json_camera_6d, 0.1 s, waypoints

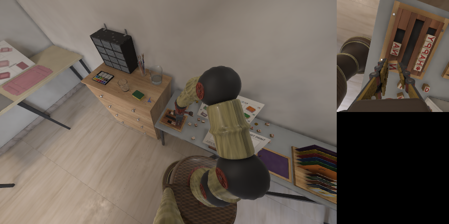R 86 84 957, 1 51 86, 12 -86 50, 25. Base. Camera 960, 0 -50 -86
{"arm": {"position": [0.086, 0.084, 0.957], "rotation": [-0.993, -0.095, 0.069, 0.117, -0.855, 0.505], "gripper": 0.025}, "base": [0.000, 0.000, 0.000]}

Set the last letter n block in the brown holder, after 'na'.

{"arm": {"position": [0.043, 0.067, 0.968], "rotation": [-0.941, -0.289, 0.174, 0.337, -0.809, 0.481], "gripper": 0.020}, "base": [0.000, 0.000, 0.001]}
